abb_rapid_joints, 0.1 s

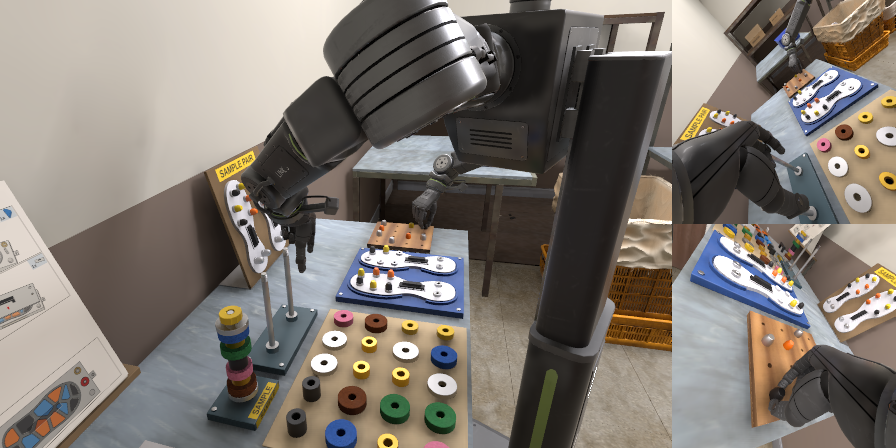R joints 10 55 -38 78 101 -52 -87, 390 -328 26, 0 0 -100, 26 96 0, 6, tips 13 26 104, 13 52 105, 5 36 61, -8 34 55, -18 33 50. L joints 72 113 -105 133 108 -36 -59, 263 341 238, 0 0 -100, -54 84 0, 38, tips 13 -5 104, 12 -73 105, 5 -36 63, -9 -33 55, -18 -33 50. Torso joints 875. Base. Camera -195 779 572, 61 -69 -40, -76 -65 -3
T_ROB_R: MoveAbsJ [10.2,55.4,-38.5,78.4,100.7,-51.7,-87.5], vmax, fine, tool0;
T_ROB_R: g_MoveTo 5.7;
T_ROB_R: Set_thumb [12.8,26.0,103.6];
T_ROB_R: Set_index [13.0,52.3,104.5];
T_ROB_R: Set_middle [5.1,36.2,61.5];
T_ROB_R: Set_ring [-8.4,33.6,54.9];
T_ROB_R: Set_little [-18.1,32.7,49.9];
T_ROB_L: MoveAbsJ [72.4,113.5,-105.3,133.0,108.2,-36.1,-58.9], vmax, fine, tool0;
T_ROB_L: g_MoveTo 37.7;
T_ROB_L: Set_thumb [12.6,-4.6,104.3];
T_ROB_L: Set_index [12.4,-73.5,105.2];
T_ROB_L: Set_middle [5.5,-36.2,62.6];
T_ROB_L: Set_ring [-8.8,-33.4,55.2];
T_ROB_L: Set_little [-18.3,-32.6,49.9];
Set_torso [874.8];
Set_base [0.0,0.0,0.0];

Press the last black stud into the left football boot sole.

T_ROB_R: MoveAbsJ [10.2,55.6,-38.5,78.6,100.7,-51.6,-87.3], vmax, fine, tool0;
T_ROB_R: g_MoveTo 0.0;
T_ROB_R: Set_thumb [13.9,36.8,100.7];
T_ROB_R: Set_index [15.1,40.8,100.7];
T_ROB_R: Set_middle [5.0,36.2,58.4];
T_ROB_R: Set_ring [-8.4,33.6,51.9];
T_ROB_R: Set_little [-17.6,32.7,47.9];
T_ROB_L: g_MoveTo 37.5;
T_ROB_L: Set_thumb [12.2,-3.9,104.3];
T_ROB_L: Set_index [12.2,-74.2,105.3];
T_ROB_L: Set_middle [5.5,-36.2,62.7];
T_ROB_L: Set_ring [-8.8,-33.4,55.3];
T_ROB_L: Set_little [-18.1,-32.6,50.0];
